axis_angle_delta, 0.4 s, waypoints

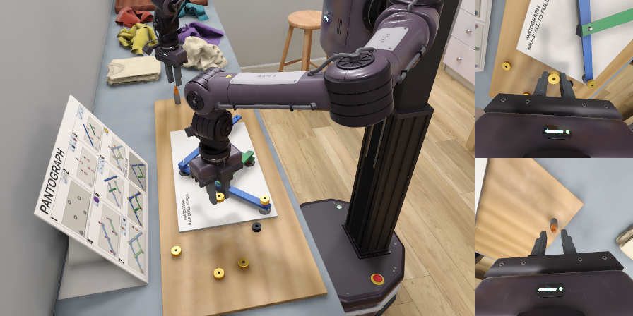R 557 -343 884, 0 0 -100, 65 -76 0, 29. L 486 263 887, 0 0 -100, -91 -41 0, 23. Base. Camera 540 924 1541, -12 -77 -63, -98 18 -3

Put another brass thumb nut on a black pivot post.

right position: 0.0 0.0 0.0
left position: -1.3 -7.4 -0.2; rotation: 0.01 0.00 1.00 16.5; gripper: 0.0
base: -0.1 0.0 0.0
